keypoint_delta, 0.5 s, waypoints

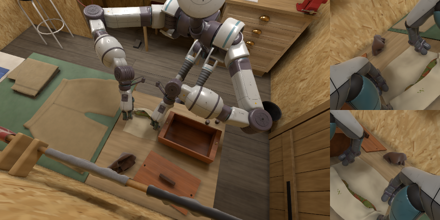R -193 855 448, 0 100 -1, -10 -1 -99, 33, tips 22 32 153, 29 84 154, 6 85 154. L -20 857 391, 0 100 -1, 51 1 86, 32, tips 22 -33 153, 29 -85 154, 6 -85 154. Camera 1690, 2 88 48, 100 -2 0

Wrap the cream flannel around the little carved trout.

R501514500501500505499500496t499498500i500501500m499501500 L499514499505500506500501499t500502500i500498500m500500500
